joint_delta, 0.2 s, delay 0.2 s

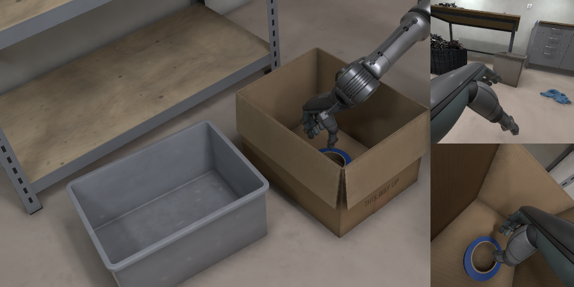R joints -27 45 106 9 -82 100, 243 -660 94, -3 6 -100, -1 -100 -6, 48, tips 18 23 148, 25 88 149, 5 89 149, -15 89 145, -33 92 130. L joints -39 51 117 31 1 61, 374 472 269, 55 -55 -63, -83 -46 -32, 114, tips 18 13 147, 25 -124 148, 5 -124 149, -15 -125 145, -33 -123 122. Torso joints 178. Camera 1007 123 1111, -36 -64 -68, -80 59 -12

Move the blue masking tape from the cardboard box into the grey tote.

R508499484517501488499t500500500i500501500r500500500l500499500
